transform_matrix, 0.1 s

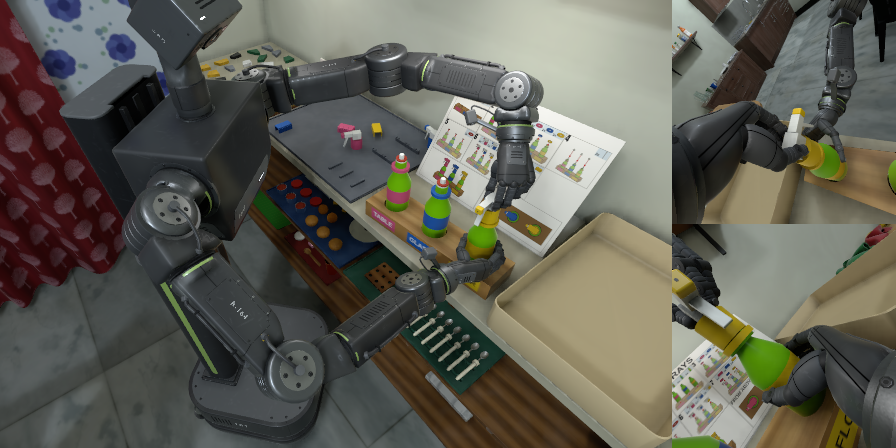R 616 40 924, 21 98 0, 98 -21 1, 51, tips 13 7 105, 18 70 105, 3 70 105, -10 70 102, -23 70 92. L 620 41 1042, 1 -1 -100, -9 100 -1, 11, tips 29 -25 103, 19 -54 106, 5 -42 101, -8 -36 47, -18 -35 43. Base. Camera 449 -578 1569, -17 68 -71, 98 20 -4
right matrix: -0.008 0.977 0.213 0.616 0.003 -0.213 0.977 0.040 1.000 0.008 -0.002 0.924; gripper: 0.051; thumb: 0.013 0.007 0.105; index: 0.018 0.070 0.105; middle: 0.003 0.070 0.105; ring: -0.010 0.070 0.102; little: -0.023 0.070 0.092
left matrix: -0.996 -0.093 0.008 0.620 -0.093 0.996 -0.007 0.041 -0.007 -0.007 -1.000 1.042; gripper: 0.011; thumb: 0.029 -0.025 0.103; index: 0.019 -0.054 0.106; middle: 0.005 -0.042 0.101; ring: -0.008 -0.036 0.047; little: -0.018 -0.035 0.043
base: 0.000 0.000 0.000

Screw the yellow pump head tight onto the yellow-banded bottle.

right matrix: 0.000 0.981 0.193 0.615 -0.001 -0.193 0.981 0.041 1.000 -0.001 0.001 0.925; gripper: 0.036; thumb: 0.015 0.043 0.095; index: 0.017 0.053 0.103; middle: 0.003 0.062 0.104; ring: -0.010 0.067 0.102; little: -0.024 0.067 0.092
left matrix: -0.897 -0.442 0.003 0.619 -0.442 0.897 0.001 0.043 -0.003 -0.001 -1.000 1.043; gripper: 0.012; thumb: 0.028 -0.023 0.103; index: 0.019 -0.055 0.106; middle: 0.005 -0.043 0.101; little: -0.018 -0.034 0.044
